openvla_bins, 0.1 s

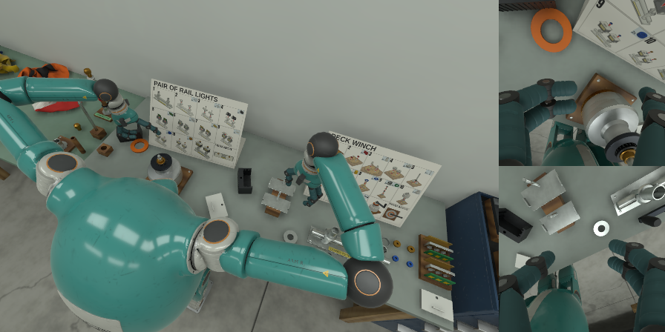R 158 82 799, -8 55 83, 68 64 -35, 65, tips 0 -42 145, 12 40 146, -12 40 146. L -450 -123 1014, 8 53 84, 99 -17 1, 75, tips 0 79 143, 12 -13 128, -12 -13 128. Base. Camera 954, 9 -55 -83

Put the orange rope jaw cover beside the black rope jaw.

128 128 128 128 128 128 132 128 128 128 128 128 128 128 128 128 117 125 136 130 113 106 151 128 128 128 128 128 128 128 128 128 128 128 128
